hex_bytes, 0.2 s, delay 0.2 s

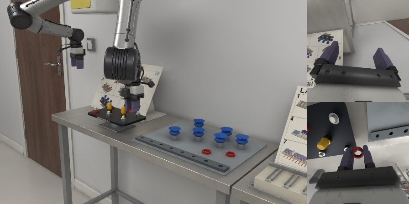R -87 368 1252, 0 100 0, 74 0 -68, 28. L -437 258 1745, 0 100 0, -50 0 86, 94. Base. Camera 489, 0 26 97, 100 -1 0

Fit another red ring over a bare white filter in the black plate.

7BD5E27A0800800800B70800800800800800800000800800800
